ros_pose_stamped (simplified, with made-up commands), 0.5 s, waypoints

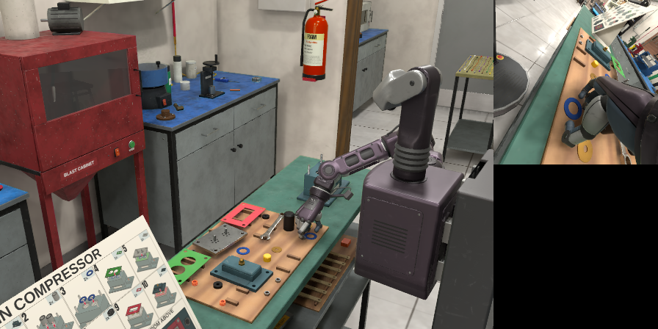R 380 -244 6, 0 -1 -100, 16 99 -1, 30, tips 13 10 91, 13 69 91, 5 37 62, -8 34 55, -18 33 50. Base. Camera -202 885 775, 54 -75 -39, -81 -59 0
pose: {position: {x: 0.3802, y: -0.2438, z: 0.0061}, orientation: {x: 0.079, y: 0.997, z: -0.003, w: 0.002}}
gripper: {position: 0.0303}
thumb: {thumb_x: 0.0130, thumb_y: 0.0099, thumb_z: 0.0907}
index: {index_x: 0.0129, index_y: 0.0688, index_z: 0.0909}
middle: {middle_x: 0.0054, middle_y: 0.0368, middle_z: 0.0620}
ring: {ring_x: -0.0085, ring_y: 0.0340, ring_z: 0.0554}
little: {little_x: -0.0182, little_y: 0.0331, little_z: 0.0496}
base: {forward: 0.0000, left: 0.0000, turn_left: 0.000}

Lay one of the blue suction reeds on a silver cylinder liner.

pose: {position: {x: 0.3796, y: -0.2439, z: 0.0030}, orientation: {x: 0.079, y: 0.997, z: -0.002, w: 0.000}}
gripper: {position: 0.0206}
thumb: {thumb_x: 0.0139, thumb_y: 0.0163, thumb_z: 0.0907}
index: {index_x: 0.0141, index_y: 0.0616, index_z: 0.0921}
middle: {middle_x: 0.0054, middle_y: 0.0368, middle_z: 0.0615}
ring: {ring_x: -0.0085, ring_y: 0.0340, ring_z: 0.0555}
little: {little_x: -0.0179, little_y: 0.0331, little_z: 0.0496}
